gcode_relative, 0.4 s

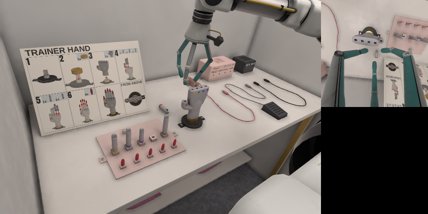R 574 -294 195, 7 1 -100, 38 92 3, 46, tips 0 -30 199, 26 15 199, -26 15 199. Camera 68 182 525, 67 -48 -56, -54 -84 8

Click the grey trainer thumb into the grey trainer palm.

G91 G1 X47.2 Y16.3 Z-64.9 A-2.0 B-1.9 C15.6 S27.7
M100 (thumb) 0.0 4.2 -0.9
M100 (index) -5.9 -3.4 -0.9
M100 (middle) 5.4 -2.8 -0.7
